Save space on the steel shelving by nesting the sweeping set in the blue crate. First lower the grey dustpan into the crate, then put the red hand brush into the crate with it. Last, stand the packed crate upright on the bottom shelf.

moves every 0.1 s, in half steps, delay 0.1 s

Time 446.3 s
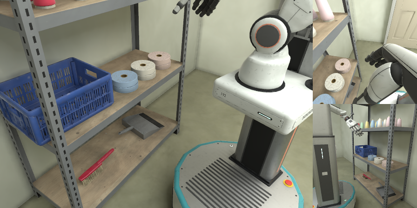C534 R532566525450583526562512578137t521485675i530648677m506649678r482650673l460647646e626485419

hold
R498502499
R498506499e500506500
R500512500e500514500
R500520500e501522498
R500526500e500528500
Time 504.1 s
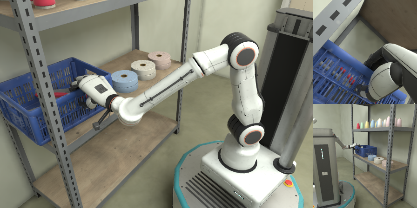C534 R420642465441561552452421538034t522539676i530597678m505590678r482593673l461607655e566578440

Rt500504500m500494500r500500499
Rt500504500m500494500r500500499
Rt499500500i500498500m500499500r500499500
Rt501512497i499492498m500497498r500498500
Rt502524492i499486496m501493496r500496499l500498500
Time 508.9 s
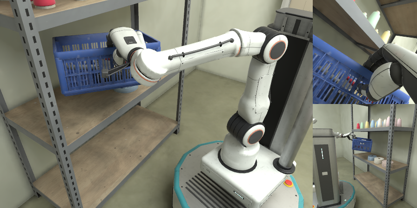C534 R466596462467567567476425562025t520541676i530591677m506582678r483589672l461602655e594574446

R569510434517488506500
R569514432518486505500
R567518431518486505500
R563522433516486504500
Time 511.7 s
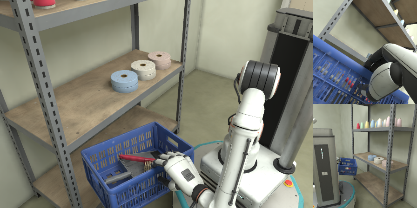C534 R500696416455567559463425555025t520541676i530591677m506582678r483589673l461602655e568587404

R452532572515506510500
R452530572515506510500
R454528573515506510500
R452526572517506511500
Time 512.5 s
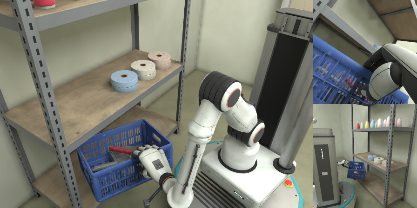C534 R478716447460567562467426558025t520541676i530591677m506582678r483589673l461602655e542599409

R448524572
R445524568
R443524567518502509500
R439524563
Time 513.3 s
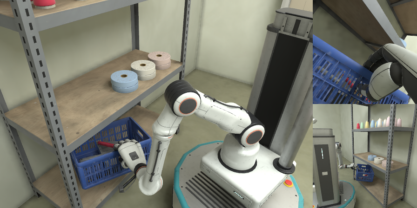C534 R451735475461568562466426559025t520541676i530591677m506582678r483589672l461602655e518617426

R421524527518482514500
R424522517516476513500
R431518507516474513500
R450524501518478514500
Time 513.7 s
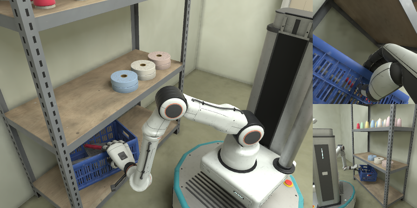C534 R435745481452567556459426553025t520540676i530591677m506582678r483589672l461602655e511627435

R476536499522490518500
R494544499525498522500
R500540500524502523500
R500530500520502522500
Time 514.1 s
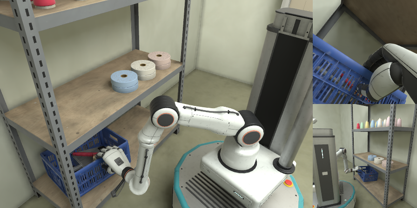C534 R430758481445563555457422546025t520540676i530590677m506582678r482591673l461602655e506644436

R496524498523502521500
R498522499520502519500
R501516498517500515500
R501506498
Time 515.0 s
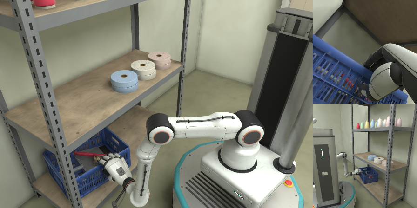C534 R430766481443555561463416541025t520541676i530591677m506583678r482591673l461603655e504656434

R501490498
hold
R504490497
hold
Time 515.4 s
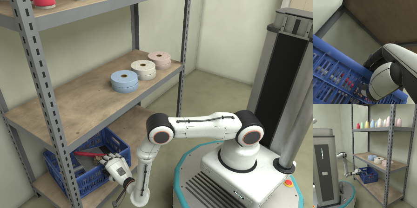C534 R431766481443555561463416541025t520541676i530591677m506583678r482591673l461603655e504656434

hold
R498490499
hold
R497498501500500500500t502518496i499492498m500495498r500497499l500499500
Rt500501500i500500501m500499500r500500501l500501500
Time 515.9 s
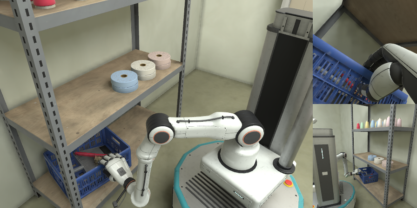C534 R431766481444557560462418543024t520542676i530590677m506583678r482590673l461603655e504654434

Rt500498500i500502500m500501500r500502500
Ri500503500m500503500r500503500l500502500
Rt500498500i500502500m500503500r500503499l500503500
Rt500497500i500503500m500503500r500503500l500503500
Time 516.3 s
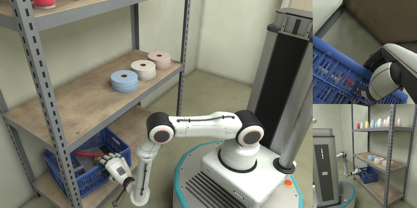C534 R431766481443556560463417542029t520539676i530594677m506585678r482593673l461605655e504656434

R500498500t501491500i500510500m500513499r500508500l500508500
Rt501484500i500518500m500515499r500513500l500512500
Rt501482501i500519501m500516500r500514500l500512501
Rt501484500i500518500m500519500r500516500l500515500
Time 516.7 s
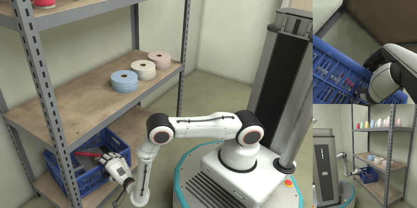C534 R430766481443555561463417541061t521524676i530611678m506601677r482606673l461618655e504656434

Rt501491500i500509500m500516500r500512500
Ri500503500m500511500l500504499
Ri500498500
Ri500497500l499500500
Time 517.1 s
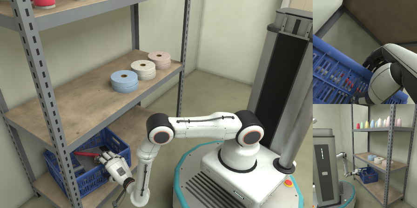C534 R430766481443555561463416541082t522515676i530619678m506617678r482618673l462623656e504656434

Rl499500499
Rl499500499
Rl500494500
Rl498502498
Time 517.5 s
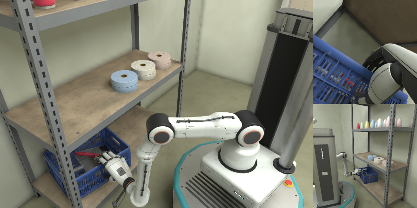C534 R430766481443555561463416541081t522515676i530617678m506617678r482618673l463616658e504656434

hold
hold
Rl500502499
hold
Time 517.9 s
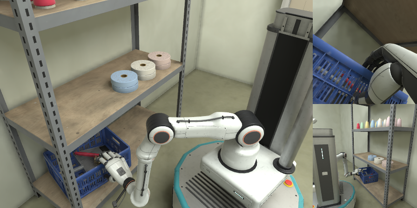C534 R430766481443555561463416541081t522515676i530617678m506617678r482618673l461621655e504656434

R500492500501498503500
R501484498
R504470493
R510452485
R520442474
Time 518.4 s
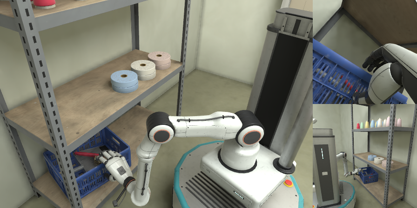C534 R431761480441554560464416540081t522515676i530617678m506617678r482618673l461621655e505651433

R529434461
R531434453
R529438447
R525446447
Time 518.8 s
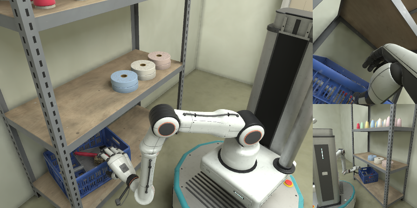C534 R437747471441554560464416540081t522515676i530617678m506617678r482618673l461621655e509637425

R521452450
R517458457
R516464463
R514468469
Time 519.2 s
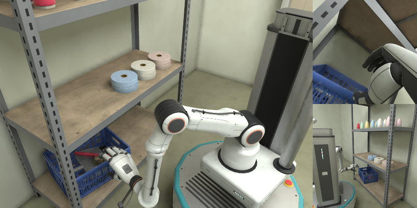C534 R441737461441554560464416540081t522515676i530617678m506617678r482618673l461621655e515628418

R510474476
R507484486
R505492496
R503498499
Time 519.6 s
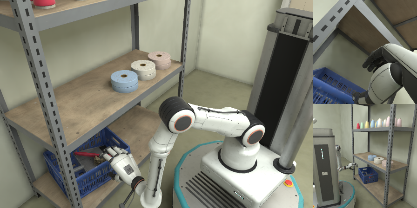C534 R443733456442554561464416540081t522515676i530617678m506617678r482618673l461621655e517625415

hold
hold
hold
hold
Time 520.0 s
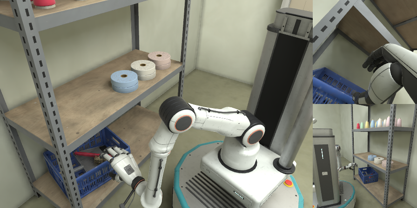C534 R443733456442554561464416540081t522515676i530617678m506617678r482618673l461621655e517625415

R500498500
hold
hold
hold
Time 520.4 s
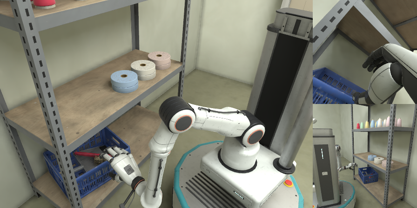C534 R443733456442554561464416540081t522515676i530617678m506617678r482618673l461621655e517625415

done
